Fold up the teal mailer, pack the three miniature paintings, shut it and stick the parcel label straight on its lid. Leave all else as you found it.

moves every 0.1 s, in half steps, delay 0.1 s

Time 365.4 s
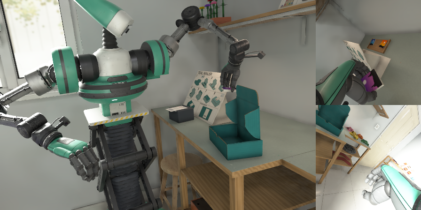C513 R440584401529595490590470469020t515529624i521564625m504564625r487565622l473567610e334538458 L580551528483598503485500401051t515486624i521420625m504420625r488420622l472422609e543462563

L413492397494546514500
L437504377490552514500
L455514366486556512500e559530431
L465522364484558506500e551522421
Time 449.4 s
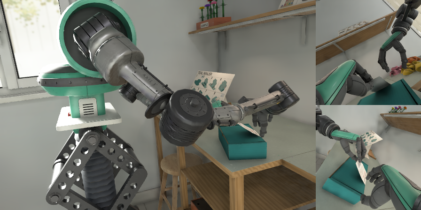C513 R583577446504596529512471595044t515517624i521576625m504576625r487577622l472579610e510535367 L568574470583555492444583497000t515461624i521451625m505449624r488452621l472451610e459546535

R504502531492502500500 L481526502500500492500i500505498
R504504531492500500500 L485528501499500494500
R504502531491500502500 L487526501499500494500
R504502531489500502500 L489528502499498494500
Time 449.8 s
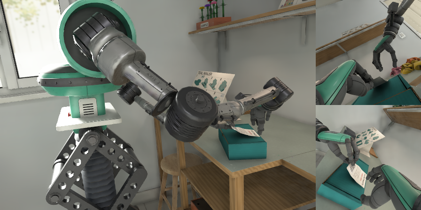C513 R584578453503597522512477597044t515517624i521576625m504576625r487577622l472579610e514535373 L564580470586551492449586497000t515461624i521451625m505449624r488452621l472451610e457548534

R502502531490500500500 L490524500500498492500
R502502519 L494516499
R500500508
hold
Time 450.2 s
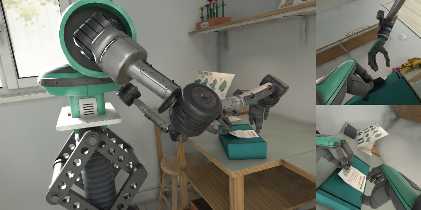C513 R584579458503598517512483598044t515517624i521576625m504576625r487577622l472579610e516534376 L562584471588547492453588496000t515462624i521451625m505449624r488452621l472451610e457549532

Lt502491497i499503499
hold
hold
hold
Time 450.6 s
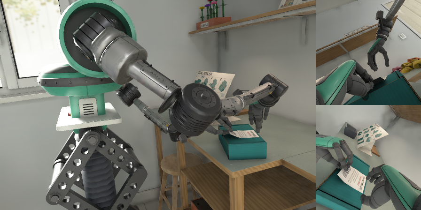C513 R584579458503598517513482598044t515517624i521576625m504576625r487577622l472579610e516534377 L562584471588547492453588497000t515461624i521451625m505449624r488452621l472451610e457549532

hold
R498500500
hold
hold
hold
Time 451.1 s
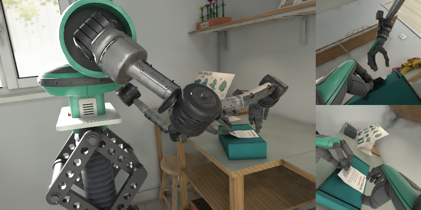C513 R584579458503598517513482598044t515517624i521576625m504576625r487577622l472579610e516534376 L562584471588547492453588497000t515461624i521451625m505449624r488452621l472451610e457549532

R501514523489500502500t500502500i499499500m500499500r500498500l500498500
R505526546479500504500t500510499i499495500m500497500r500496500l500496500
R506532559474500505500t500504500i500496500m500497500
R506530550477502503500t501512498i500493499m500496499 L500500502
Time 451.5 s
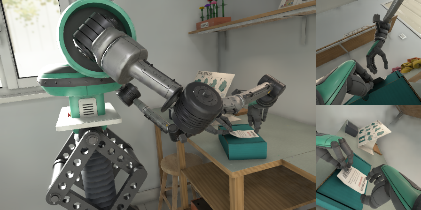C513 R584582463501600509513491599036t515523624i521573625m504574625r487574622l472576610e520533385 L562584470588547492453588497000t515461624i521451625m505449624r488452621l472451610e457549532

R502526531t500498501i500499500m500499500
R499518512494500499500i500501500
R500514500
R500512498 Lr500502499
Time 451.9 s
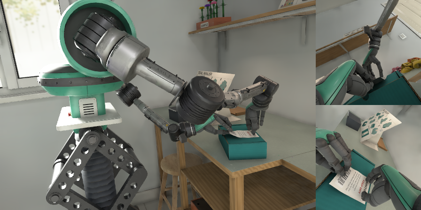C513 R585587468499600500513500599033t515524624i521571625m504572625r487573622l472575610e521532391 L562584471588547492453588496000t515461624i521451625m505449624r488452621l472451610e457549532

R500510500
Rt499499500 Lr500500501
hold
Rt499499500
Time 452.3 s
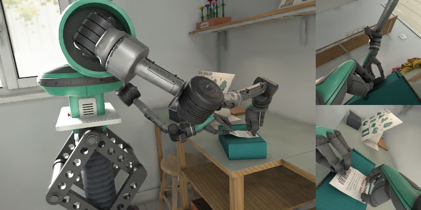C513 R585587468500600500513500599035t516522624i521572625m504572625r487573622l472575610e521532391 L562584471588547492453588497000t515461624i521450625m505449624r488452621l472451610e457549532

Lr500501499
Rt499499500 Lt501495499i500502499m500502499r500501500
L502498500t501500500i500499500m500501500r500499500
R498508498 Lt500501500m500499500l500499500
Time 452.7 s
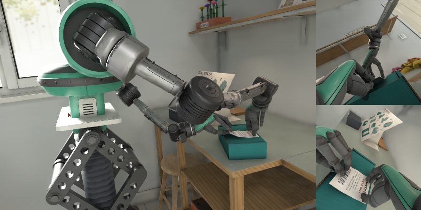C513 R585587469500600500513500599036t515521624i521572625m504572625r487573622l472575610e521532391 L562584471588547492453588496000t515462624i521451625m505449624r487452622l472451610e456549532

L502498500t500501500i500497501m500498500r500498500l500498500
R498506498 L502498500t500499500i500498501m500499500r500499500l500499500
Rm499501501 L502496500t500499500i500497501m500499500r500499500l500499500
Lt500506499i500489501m500493500r500492500l500494500
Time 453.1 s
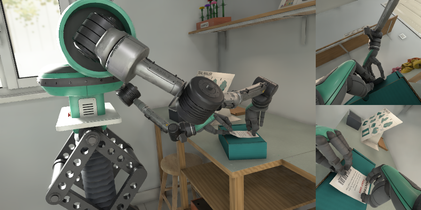C513 R585587468500600500513500599036t515522624i521572625m504572625r487573622l472575610e521532391 L562584471588547492453588496000t515463624i521450626m505448624r488450622l472449610e457549532

Rt499498500 Lt500509500i500488501m500492501r500489500l499485501
R500506498 L494498499t500509500i500488501r500490500l500488500
L485498501500500502500t500506500i500497499m500497501
L473498501
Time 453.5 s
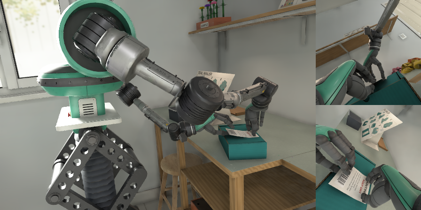C513 R585587469500600500513500599036t515521624i521572625m504572625r487573622l472575610e521532391 L562583471588547493453588496018t515472624i521437627m505440625r488440621l472437610e456549532

L467496501499502504500r500499500
Rm500501500 L454498503499502504500t499501500
Rt497499501 L442502504501500506500t498500500
Rt496499501 L440516502503500507500t498499500
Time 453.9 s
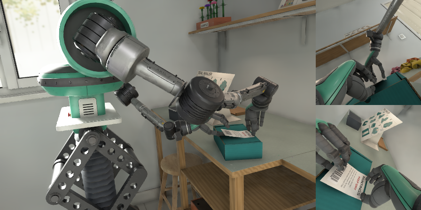C513 R585587468500600500513500599037t517521624i521572625m503573626r487573622l472575610e521532391 L555583471587549492451587496020t516474624i521439625m505439625r488438621l472436610e450549537

Rt498501500 L453530498505502505500t499498500e481500512
Rt501501500m501499500 L471546492507504504500
L485564485511506504500
L497564483509506504500t500514503
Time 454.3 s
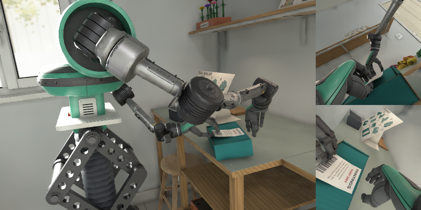C513 R585588468500600500513500599037t514521625i521572625m504573625r487573622l472575610e521532391 L547587471586551493449586500002t513456620i521439625m505439625r488438621l472436610e448550537

L511552488t502524507
L521548490t505532508m499503499
L527544489t506538510i500505499r500503499
L522544492501500504500t507544509m500505498r500503499
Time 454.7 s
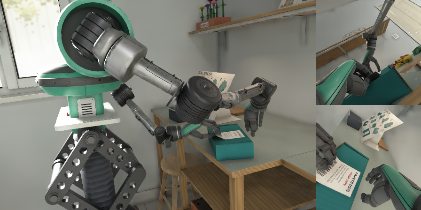C513 R584588469500600500513500599036t515521625i521572625m504572625r487573622l472575610e521532391 L549589469586551493449586504000t511446616i521435626m504435626r487436622l472436610e450550535

Lt509547509i500507498m500506498r500504499
Lt511549508m501506498
Lt513550507i500507498m500506498r501504499
Lt515550507m501506498
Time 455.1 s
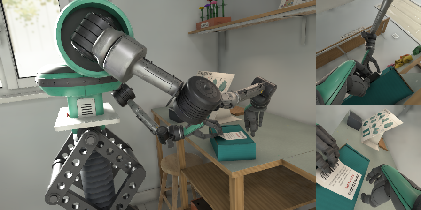C513 R584588468501600500513500599036t515521625i521572625m504572625r487573622l472575610e521533391 L550588469585552493449586504000t512449617i521437626m504437626r487437622l472436610e451550535

Lt515549507
hold
R511506498 Lt514548507
R513506497
